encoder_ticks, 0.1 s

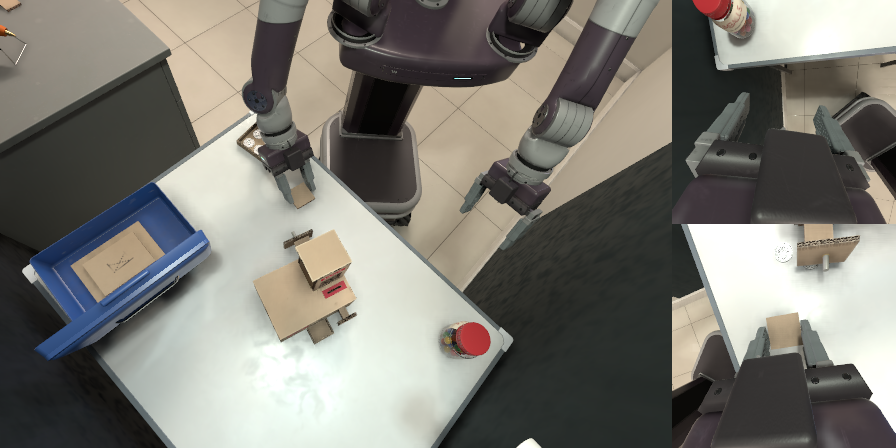R joints 36 12 51 97 75 32 -140, 419 -306 23, 44 31 -84, 57 -82 -1, 46. L joints -16 19 19 98 0 18 -45, 525 55 126, 40 -11 -91, -81 -50 -30, 94. Torso joints 580. Camera 772 -326 745, -36 13 -93, 2 99 13
2454,2179,2626,3147,2905,2411,459,46,1866,2270,2268,3168,2047,2251,1534,94,580

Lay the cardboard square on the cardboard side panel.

2456,2157,2591,3178,2864,2419,507,42,1866,2269,2268,3168,2047,2251,1534,94,580
